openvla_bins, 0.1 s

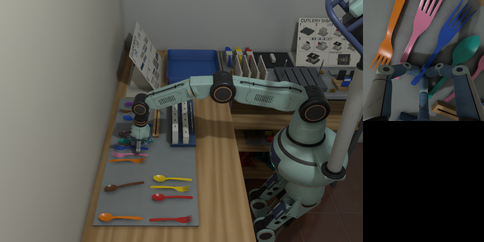R -198 127 1564, -11 78 61, 0 -61 79, 11, tips 0 -15 131, 11 7 130, -11 7 130. Base. Camera 1973, 2 -76 -65

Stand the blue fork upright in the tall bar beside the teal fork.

134 128 128 128 128 128 15 128 128 128 128 128 128 128 128 128 128 128 128
